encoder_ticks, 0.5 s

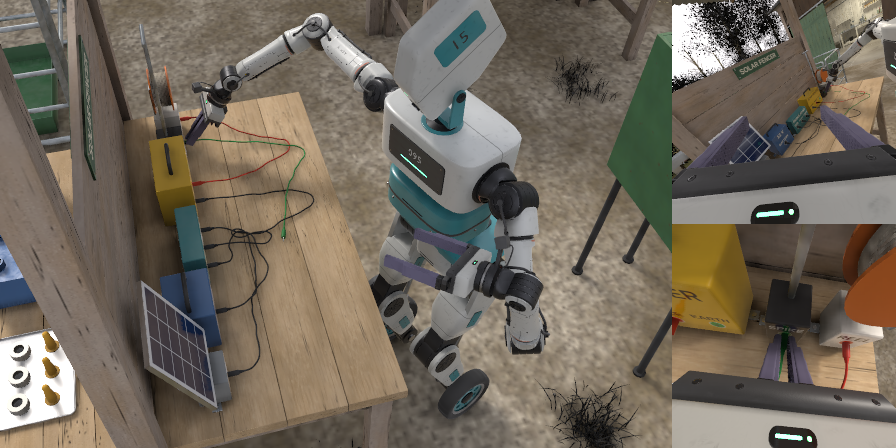R joints 31 98 -61 78 -75 27 -1, 428 -728 55, 55 -22 -81, -37 -93 1, 12. L joints 28 40 33 121 -63 90 -36, 377 235 424, 38 -92 -11, -89 -33 -32, 128. Torso joints 361. Base. Camera 1057 927 1592, -39 -53 -75, -81 59 0
2403,3168,1355,2930,1194,2356,2036,12,2371,2505,2421,3422,1328,3077,1642,128,361,0,0,2048

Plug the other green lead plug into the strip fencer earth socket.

2403,3174,1352,2937,1201,2354,2033,34,2371,2505,2422,3422,1328,3078,1642,128,361,0,0,2048
